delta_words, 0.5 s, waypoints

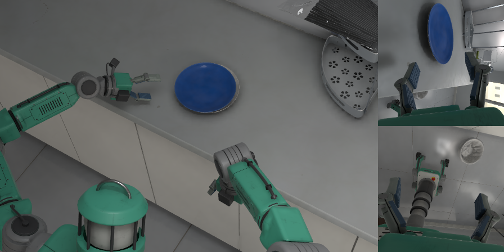R 16 1435 678, 0 100 0, 82 0 -57, 116. L -221 1577 1155, 87 44 23, 43 -90 11, 80. Camera 1671, -6 84 54, 100 7 0

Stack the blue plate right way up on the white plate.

R right 0 tipaway 0 L left 15 up 29 near 3 tipnear 2 tipleft 6 open 36
